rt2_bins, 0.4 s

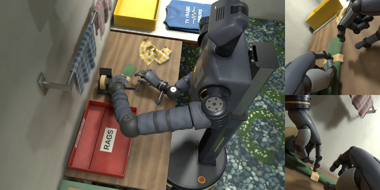R 399 -174 823, 73 -38 -57, 50 -27 82, 14, tips 15 26 124, 15 67 125, 7 43 74, -10 40 66, -21 39 59. L 481 -125 791, 2 -19 -98, -10 98 -19, 0, tips 32 -78 94, 29 -110 121, 5 -40 64, -10 -38 59, -22 -37 55. Base. Camera 316 765 2099, 3 -54 -84, -99 -10 3

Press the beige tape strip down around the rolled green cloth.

0 131 129 122 133 138 136 238 128 131 128 128 126 128 128 128 127 128 128 126 128 128 128 127 128 129 128 128 128 255 128 128 128 128 128 128 128 128 128 128 128 128 128 128 128 128 128 128
